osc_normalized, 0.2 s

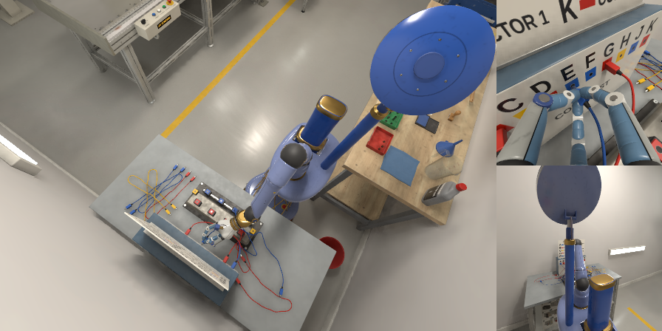R 648 -160 199, 77 -46 -43, -63 -54 -56, 5, tips 0 -6 143, 9 4 145, -14 5 144. Base. Camera 661 -23 1315, -35 -15 -92, -54 84 7

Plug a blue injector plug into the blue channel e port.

[0.006, -0.003, 0.002, 0.000, 0.000, 0.000, 0.80, 0.000, 0.000, 0.000, 0.000, 0.000, 0.000, 0.000, 0.000, 0.000, 0.000, 0.000, 0.000]
